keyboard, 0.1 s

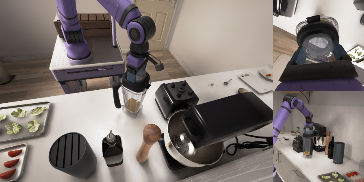R 33 367 422, 0 100 0, -51 0 -86, 78. Camera 1580, 7 75 65, 100 -9 0

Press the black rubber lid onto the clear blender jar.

> f1 w1 x10
